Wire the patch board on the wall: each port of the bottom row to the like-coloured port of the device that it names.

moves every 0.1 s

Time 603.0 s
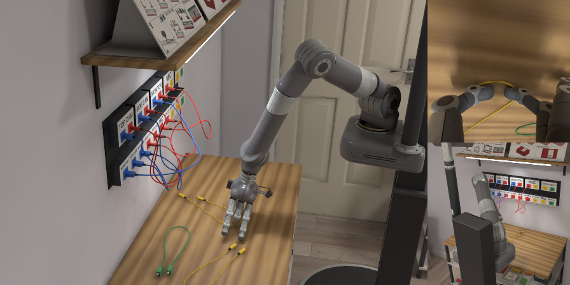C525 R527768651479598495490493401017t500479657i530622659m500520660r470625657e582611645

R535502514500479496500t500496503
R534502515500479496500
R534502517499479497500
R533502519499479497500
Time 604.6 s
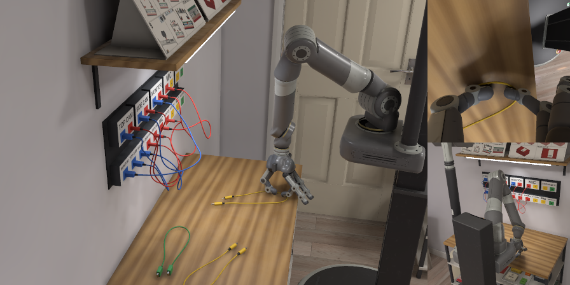C525 R571768699500599488586494450018t500478658i530622659m500520660r470625657e574608671

R512503542501493499500e489512517
R511502542500494499500
R510502541500494499500
R510502541501494499500
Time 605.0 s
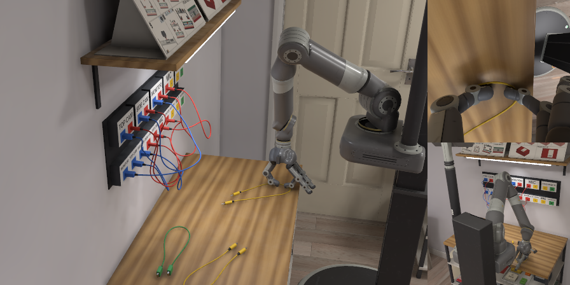C525 R575768716502599488591494459018t500478658i530622659m500520660r470625657e570612680

R510502541501494499500
R510502542500495499500t500498502
R510502540500495499500
R509502537500495499500e493513519
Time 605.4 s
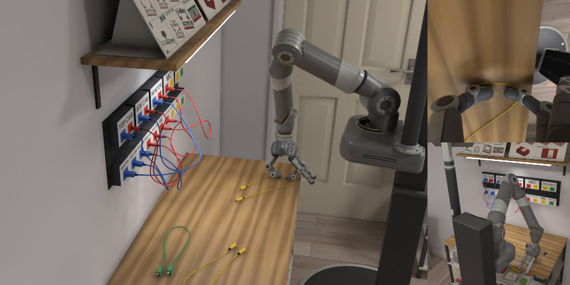C525 R579768733503599489594494468018t500478658i530622659m500520660r470625657e568615690

R507502528501496499500
R504502516
R503502508
hold
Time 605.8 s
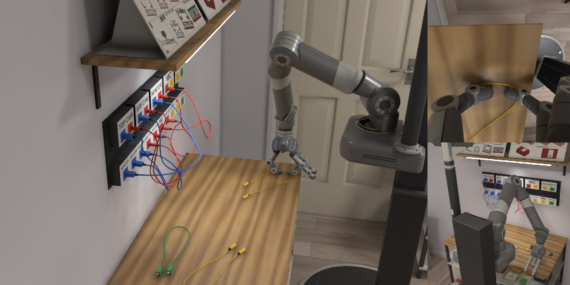C525 R581768741504599490596494471018t500478658i530622659m500520660r470625657e567618694

hold
Rt500497502m500501500
R500500500t500495502m500503500
R500497499t500494502
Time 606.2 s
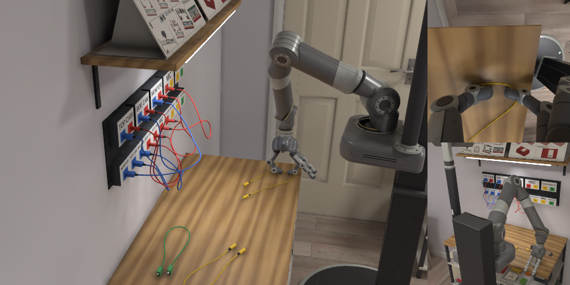C525 R581768742504599490595493471021t500476659i530622659m500521660r470625657e567618694

R499490496t500494502
R497483492t500498500
R490481485500503500500t500501499
R481483479500506500500t500503498
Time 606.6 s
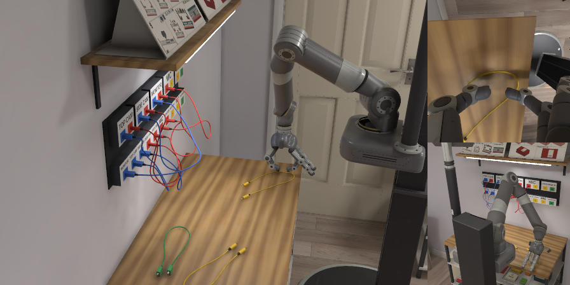C525 R579762738504599490595493469026t500473659i530622659m500522660r470625657e570612689

R471487470500509500500
R463490464500512500500
R459492461500514499500e508495463
R457492460500515499500
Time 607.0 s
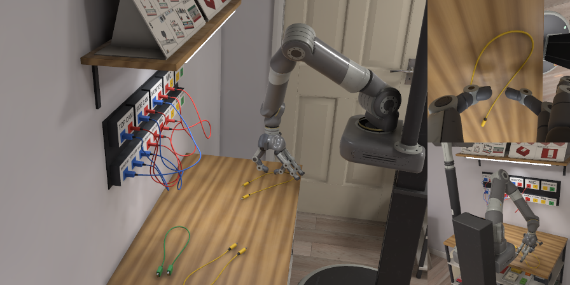C525 R562757721503599490587493451024t500475658i530622659m500523660r470625657e574607675

R457492460500514500500
R458493460500514500500
R462495461500513500500
R467497463500511500500
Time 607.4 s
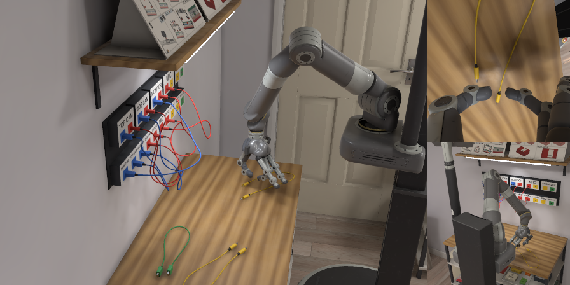C525 R544754703501600490575493434024t500475658i530622659m500523660r470625657e577607661

R477500469500507501500
R487504475500503501500
R494504484
R497502491
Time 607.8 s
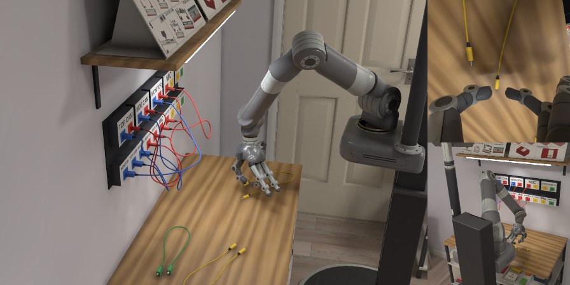C525 R539755694500600491572493431024t500475658i530622659m500523660r470625657e579608655

R499501497
hold
R501500500
hold
hold
